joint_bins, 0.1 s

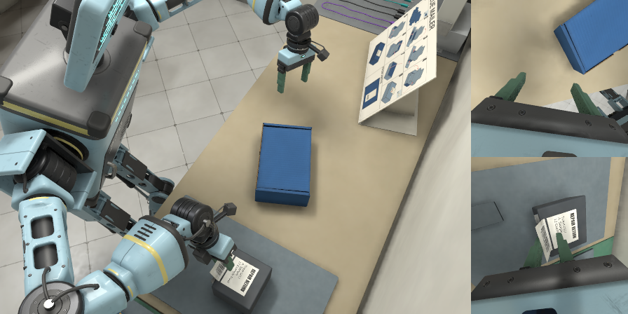R joints 134 61 -122 128 71 -73 0, 448 -302 112, 31 -11 -94, 89 -32 33, 27. L joints 125 48 -105 87 109 -79 -7, 552 279 163, 0 -20 -98, -67 -72 15, 90. Torso joints 448. Base. Camera 551 -598 1072, -11 53 -84, 98 18 -2

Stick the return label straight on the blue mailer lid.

127 128 128 130 127 128 130 47 128 128 128 128 128 128 128 209 128 128 128 128
